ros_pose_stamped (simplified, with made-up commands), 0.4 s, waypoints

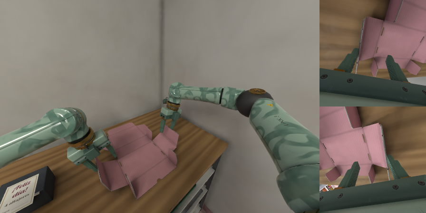R 569 -299 116, -4 26 -96, 16 -95 -27, 65. L 519 12 115, 2 -26 -96, 16 -95 26, 65. Base. Camera 176 -44 484, 79 -42 -44, -47 -88 0
right_pose: {position: {x: 0.5687, y: -0.2989, z: 0.1164}, orientation: {x: -0.988, y: -0.081, z: 0.011, w: 0.134}}
right_gripper: {position: 0.0651}
left_pose: {position: {x: 0.5186, y: 0.0125, z: 0.1150}, orientation: {x: 0.988, y: 0.080, z: -0.001, w: 0.133}}
left_gripper: {position: 0.0654}
base: {forward: 0.0000, left: 0.0000, turn_left: 0.000}

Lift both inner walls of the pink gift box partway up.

right_pose: {position: {x: 0.5610, y: -0.2539, z: 0.1404}, orientation: {x: -0.981, y: -0.079, z: 0.016, w: 0.177}}
right_gripper: {position: 0.0649}
left_pose: {position: {x: 0.5262, y: -0.0325, z: 0.1390}, orientation: {x: 0.980, y: 0.079, z: 0.003, w: 0.180}}
left_gripper: {position: 0.0652}
base: {forward: 0.0001, left: 0.0000, turn_left: 0.000}
